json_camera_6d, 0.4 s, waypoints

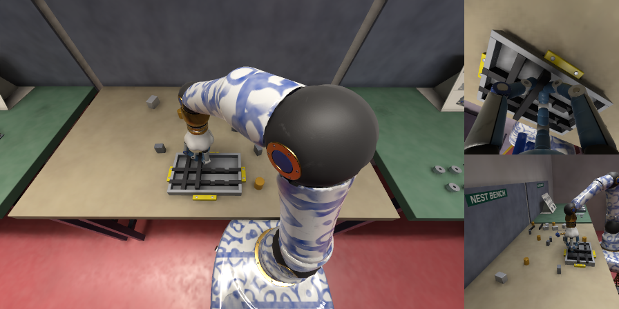R -110 14 614, -7 61 79, 100 3 6, 8, tips 0 -17 146, 6 8 142, -5 8 142. Base. Head 0 55. Camera 1416, 0 -57 -82
{"arm": {"position": [-0.110, 0.014, 0.614], "rotation": [-0.010, -0.794, 0.608, 0.998, 0.034, 0.060], "gripper": 0.008, "thumb": [0.000, -0.017, 0.146], "index": [0.006, 0.008, 0.142], "middle": [-0.005, 0.008, 0.142]}, "base": [0.000, 0.000, 0.000], "head": [0.001, 0.961]}

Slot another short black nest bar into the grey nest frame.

{"arm": {"position": [-0.110, 0.017, 0.622], "rotation": [-0.010, -0.794, 0.608, 0.998, 0.034, 0.060], "gripper": 0.000, "thumb": [0.000, 0.003, 0.135], "index": [-0.008, -0.005, 0.131], "middle": [0.009, -0.006, 0.130]}, "base": [0.000, 0.000, 0.000], "head": [-0.002, 0.960]}
